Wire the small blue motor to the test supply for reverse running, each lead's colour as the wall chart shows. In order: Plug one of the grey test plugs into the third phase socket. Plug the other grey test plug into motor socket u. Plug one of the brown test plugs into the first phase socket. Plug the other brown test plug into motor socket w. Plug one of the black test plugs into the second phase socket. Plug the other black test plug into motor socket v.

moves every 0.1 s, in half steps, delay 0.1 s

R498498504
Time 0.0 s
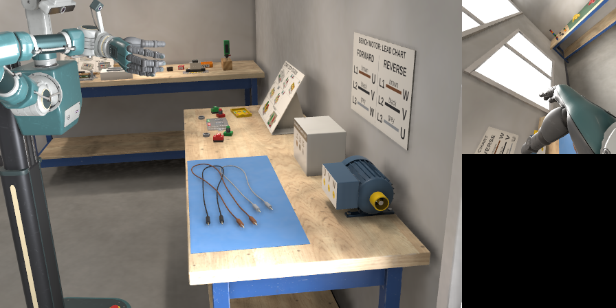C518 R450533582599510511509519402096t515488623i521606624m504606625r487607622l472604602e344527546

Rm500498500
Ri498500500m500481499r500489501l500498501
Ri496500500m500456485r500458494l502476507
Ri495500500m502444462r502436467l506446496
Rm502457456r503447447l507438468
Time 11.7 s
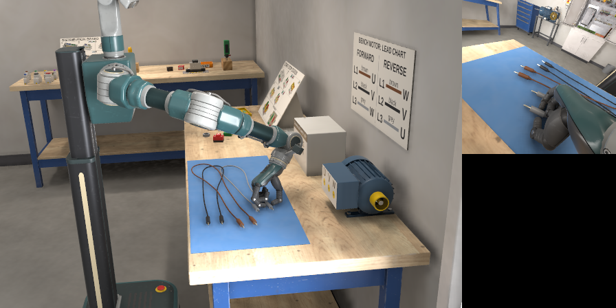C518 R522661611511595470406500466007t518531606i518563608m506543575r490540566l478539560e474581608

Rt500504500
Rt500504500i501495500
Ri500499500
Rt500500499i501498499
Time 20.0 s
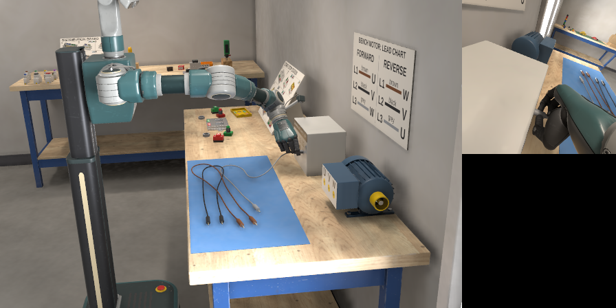C518 R553644685533594502505500400000t516536605i519557607m506545563r490543556l478541551e486570652

Rt503516490i503483489
Rt503512494i503487493m500500499r500501499l500501499
Rt502511494
Rt502513492i503486491
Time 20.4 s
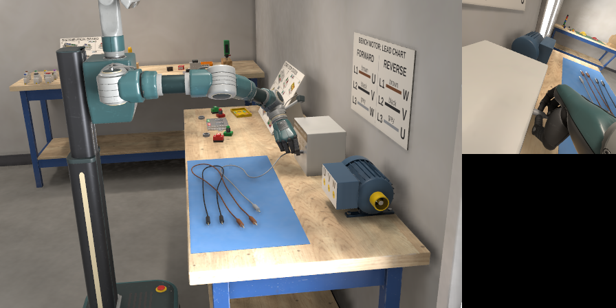C518 R553644685533594502505500400000t517536606i518557608m506545562r490543555l478542551e486569652

R495500502t503516491i504484490
Rt503518489i504483488m500500501r500500501l501499501
R495500502t501509495i502491495r500500501
R496500503t499500500i500500501m500500499r500500499l500501500
Rt500499500i500501500m500500499r500500499l500501499
Rt500498500i499502500
Rt500498500i499502499
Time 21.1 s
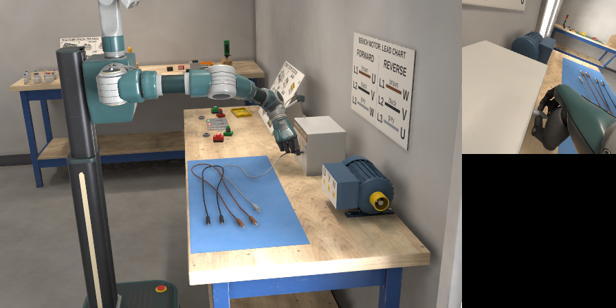C518 R553644685533594501505500400002t517534606i518559609m506545562r490543555l478543550e485569652

Rt500497500i500503499m500500501r500500501l500499501
Rt500496501i500504499
R497496501t500498500
R496484500m500499505r500500503l500500503
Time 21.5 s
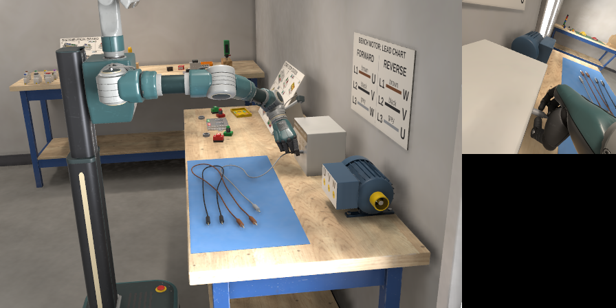C518 R552645685533595501505500400007t517531606i518562607m506545562r490543556l478542551e485569652

R492472498500502500500m500499506r500498506l501499504
R483462493500508500500m500501507r500496505l501498506
R473458488500516500500m500500506r500498505l501499503
R460460477500528500500m500500505r500501503
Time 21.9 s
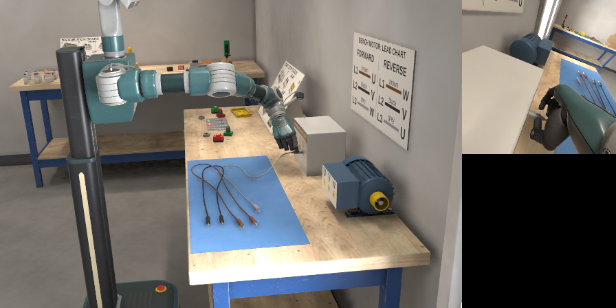C518 R551640684533595501503500400008t517530606i518563607m506544568r490541561l478541555e485566650

R452466463500536500500m500499504r500501503l500500502
R445474450500540500500m500500502r500500502
R442480440498540499500
R442486431498540499500m500500501r500499501e491478448
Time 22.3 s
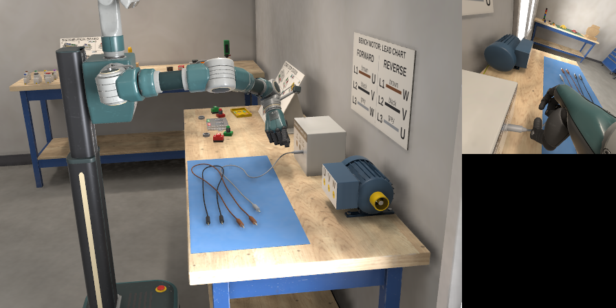C518 R542633677532594494481500402008t517530606i518564607m506544573r490541564l478540558e485562643

R440492425500542500500r500499501l501500501e490474447
R441496419500542500500i500500501e488482442
R441500414499542502500l501499501
R445504412499540502500
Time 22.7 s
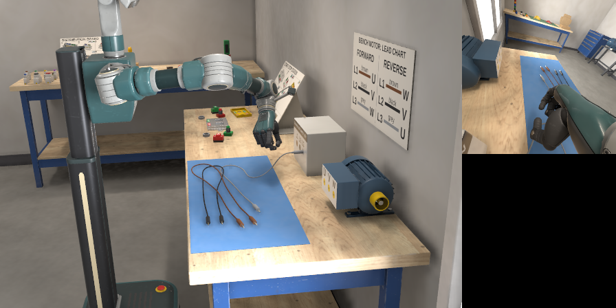C518 R531631662530594485454500411008t517530606i518564607m506544574r490540566l479540559e483558632

R446506410499540502500
R449512409500540500500
R449516407498542499500
R453520409498542499500
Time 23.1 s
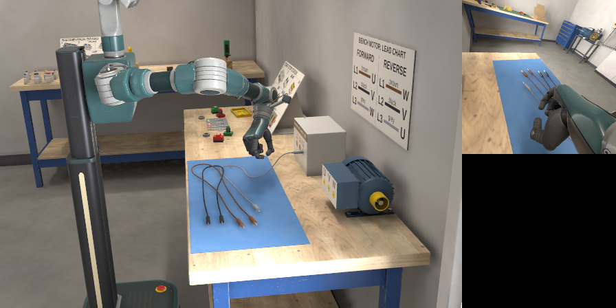C518 R519633641524594477429501430008t517530606i518564608m506544574r490540566l479539559e476559612

R457524411499540502500
R461532416499540502500
R467538421500538500500
R478540439498532499500
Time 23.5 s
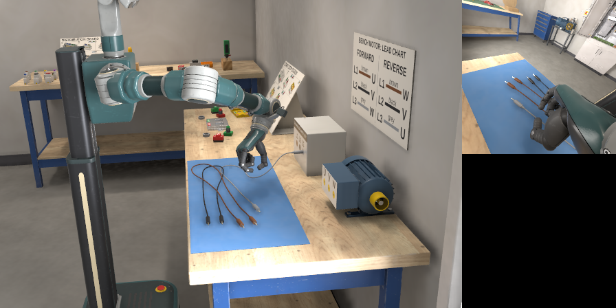C518 R511638624517594471414500450008t517530606i518564608m506544574r490540566l479539559e471562603

R487538457498524499500
R493528478500514500500
R498516492e500506500
R498506499e503498504
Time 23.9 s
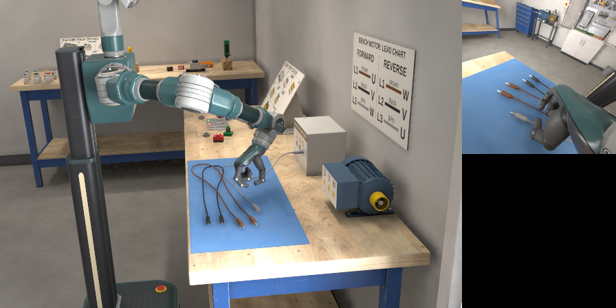C518 R508646614511594468406500466008t517530606i518564608m506544574r490540566l479539559e468566598

hold
hold
hold
R501506494
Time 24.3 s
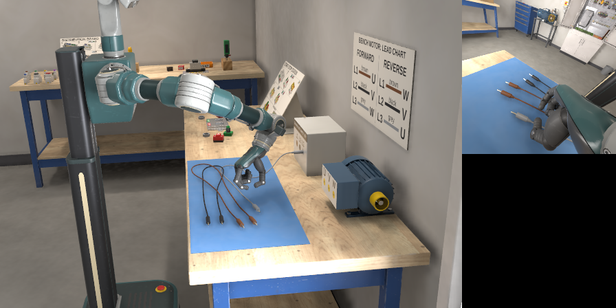C518 R508647614511594469406500466008t517530606i518564608m506544574r490540566l479539559e468566599

R503514486
R506524476
R507530474500502500500
R508536477
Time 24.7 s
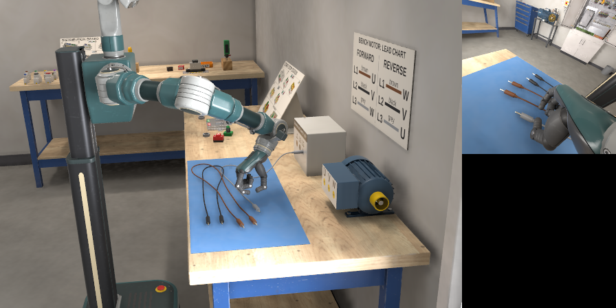C518 R510650610511594469406500466008t517530606i518564608m506544574r490540566l479539559e468567598

R505540482
R503536490
R500528496
R500520500
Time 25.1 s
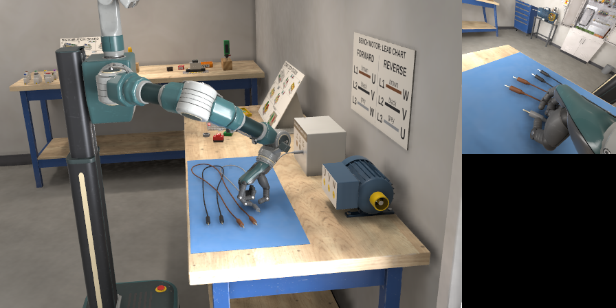C518 R511658607511594469406500467008t517530606i518564608m506544574r490540566l479539559e469571599

R497514501
R497508501
R497506501
hold
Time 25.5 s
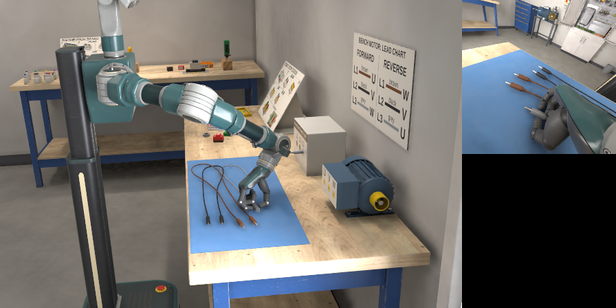C518 R511661607511594469406500467008t517530606i518564608m506544574r490540566l479539559e470573600

R498502504
Rt500500501i499499500
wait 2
Rt500504501i500495500
R496502503i501495500
Rt500504500i501495500
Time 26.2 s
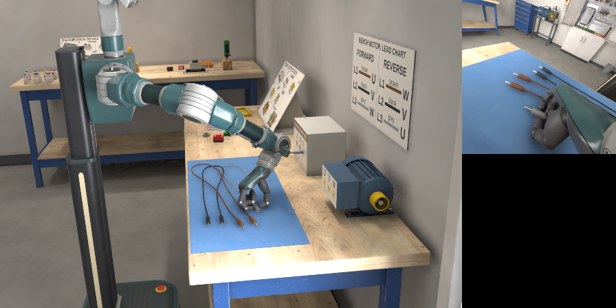C518 R511661607511594469406500467006t518532606i518562608m506544574r490540566l479539559e470574601

Ri501495500
R495502502i500499500
Rt499501499i500497498
Rt500507496i501492495m500500497r500501498l500500498
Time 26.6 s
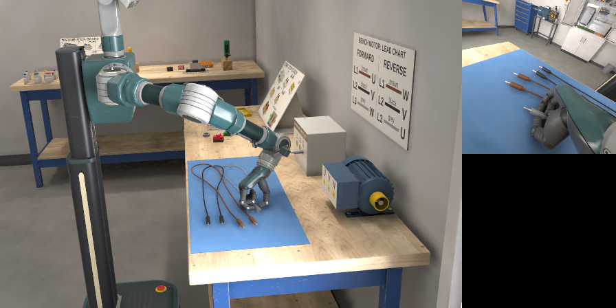C518 R511661607511594469406500467002t518533607i519558608m506544574r490540566l479539559e470574600

Rt501512493i502487492r500500497
Rt501513493m500500497l501500497
R496496503t501514494i501487493m500500497r500500497
R497488501500496500500t502514493m500500497r500500497l501501498
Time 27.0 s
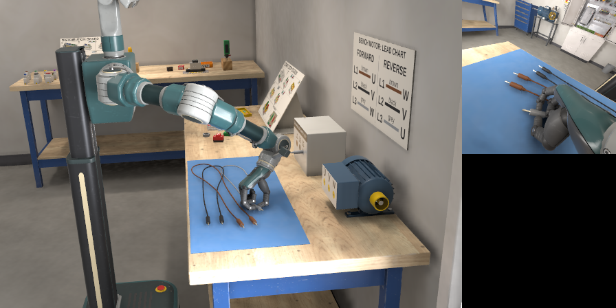C518 R511661607511594469406500467000t518534605i526555607m506544571r490540563l479539557e470574600

R499478502500490500500t504513494i496489494m500500497l500500498
R501468503498480499500t504509496i499492496m500500497r500500497l500500498
R504464502498470499500t503506497i501495497m500500497l500500498
R508464502500464500500t501506497m500500497r500501497l500501498
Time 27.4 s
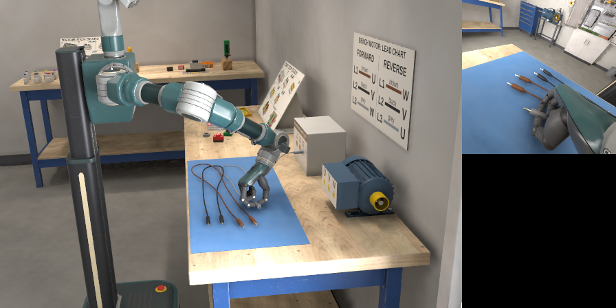C518 R511658607513594469408500461000t518535606i519556608m506544568r490540560l479539555e469571599

R512464504500460500500m500500497l500501498
R516464504500458500500m500500497l500501498
R519466503499458502500m500501498r499501498
R522470505499458502500
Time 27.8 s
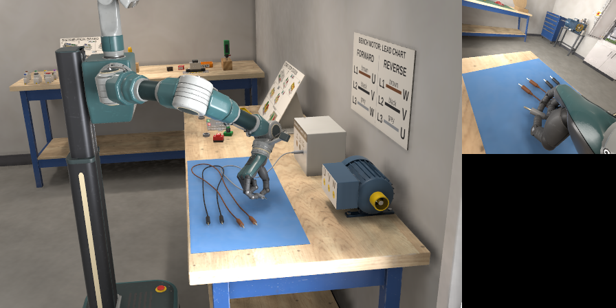C518 R514651608521594474422500437001t519534606i519557608m506544564r490541558l479541552e467566597

R526474507500458500500
R528478506500458500500r500502499l500501499e495476497
R529480504500458500500e492482494
R530482507500458500500e486502484
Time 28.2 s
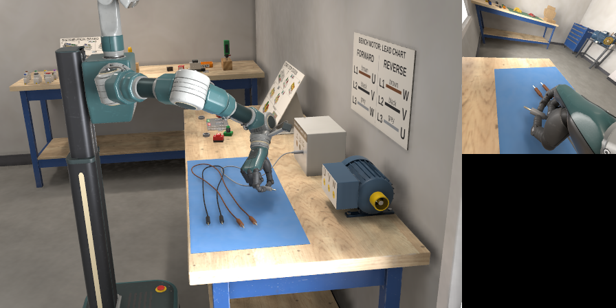C518 R520646608527594481444500417001t519534606i519557608m506545563r490542556l478541551e465561595

R531486505501460498500
R532492503501460498500
R534494504500458500500e486512484
R533496506500458500500e486514484
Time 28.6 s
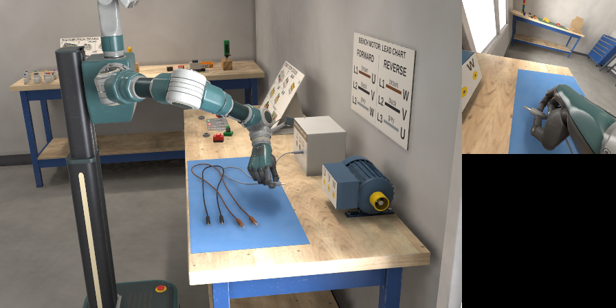C518 R527643610532594490470500405001t519534606i519557608m506545563r490543556l478542551e463561593

R531500505500460500500i501493496e484510483
R528500503499464497500
R520502504500470500500
R514502503500478500500
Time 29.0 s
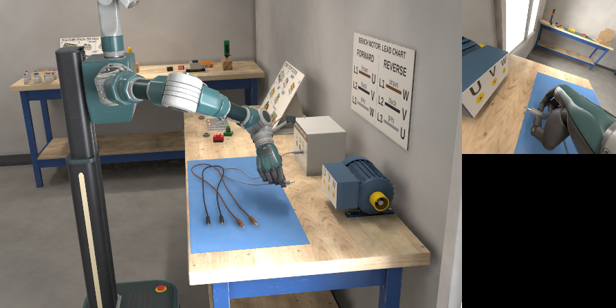C518 R534643611533594499497500400001t519534606i519557608m506545563r490543556l478542551e460563590

R511500501500486500500
R508502502
R505502503501498498500
hold
